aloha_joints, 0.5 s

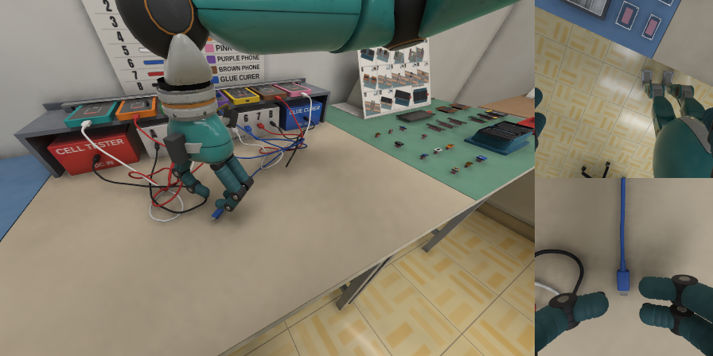R joints 60 51 -63 113 70 -89 -130, 379 -152 38, 0 0 -100, -93 -37 0, 22, tips 0 -20 130, 12 19 131, -12 19 131. L joints -5 145 30 86 -36 100 -70, 346 331 490, 0 0 -100, 0 -100 0, 126, tips 0 75 145, 12 -74 147, -12 -74 147. Torso joints 489. Base. Head -46 39. Camera 168 -61 258, 54 -56 -63, -72 -70 0
[-0.079, 2.539, 0.516, 1.495, -0.622, 1.748, -1.217, 1.00, 0.000, 0.075, 0.145, 0.012, -0.074, 0.147, -0.012, -0.074, 0.147, 1.047, 0.884, -1.096, 1.980, 1.221, -1.558, -2.272, 0.17, 0.000, -0.020, 0.130, 0.012, 0.019, 0.131, -0.012, 0.019, 0.131, 0.489, 0.000, 0.000, 0.000, -0.800, 0.682]

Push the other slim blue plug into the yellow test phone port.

[-0.080, 2.540, 0.516, 1.493, -0.621, 1.748, -1.217, 1.00, 0.000, 0.075, 0.145, 0.012, -0.074, 0.147, -0.012, -0.074, 0.147, 0.995, 0.863, -1.143, 1.909, 1.148, -1.487, -2.335, 0.17, 0.000, -0.019, 0.129, 0.012, 0.019, 0.130, -0.012, 0.019, 0.131, 0.489, 0.000, 0.000, 0.000, -0.798, 0.682]
